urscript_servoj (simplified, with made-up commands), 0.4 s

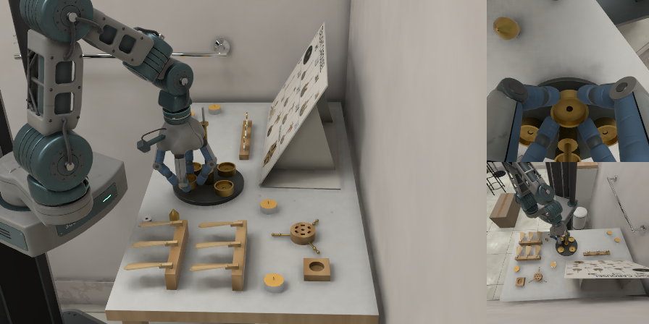R joints 19 -93 6 132 0 39 -45, 298 233 48, 2 6 -100, -49 87 5, 37, tips 0 -26 156, 29 0 156, 0 31 157, -28 0 157. Torso joints 577. Base. Camera 1058 -693 803, -47 72 -52, 85 53 -3
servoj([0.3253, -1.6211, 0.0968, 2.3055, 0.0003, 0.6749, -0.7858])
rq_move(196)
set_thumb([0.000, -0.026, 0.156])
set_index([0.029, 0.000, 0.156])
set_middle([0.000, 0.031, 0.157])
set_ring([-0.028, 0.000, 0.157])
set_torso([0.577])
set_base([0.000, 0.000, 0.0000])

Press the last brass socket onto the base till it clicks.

servoj([0.3255, -1.6121, 0.1274, 2.3141, -0.0011, 0.6365, -0.8011])
rq_move(219)
set_thumb([0.000, -0.001, 0.143])
set_index([-0.010, 0.002, 0.131])
set_middle([-0.001, -0.012, 0.130])
set_ring([0.013, 0.002, 0.131])
